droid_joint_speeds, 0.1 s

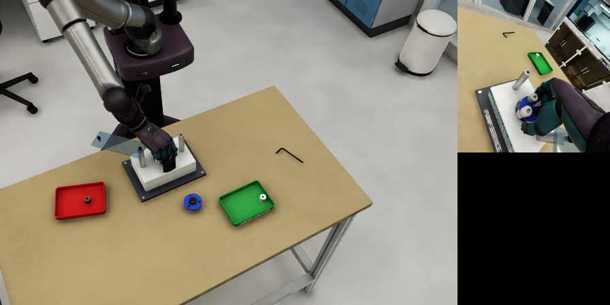R joints 72 49 64 104 -16 34 -51, 512 -96 100, -4 4 -100, 77 64 0, 44, tips 15 7 124, 15 87 126, 6 44 74, -10 41 65, -22 39 60. Torso joints 671. Base. Camera 1347 -325 1255, -52 29 -80, 43 90 5

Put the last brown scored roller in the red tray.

[0.16, -0.25, 0.26, -0.10, 0.18, 0.33, 0.04, 0.55, 0.000, 0.000, 0.000, 0.000, 0.000, 0.000, 0.000, 0.000, 0.000, 0.000, 0.000, 0.000, 0.000, 0.000, 0.000, 0.000, 0.000, 0.000, 0.00]
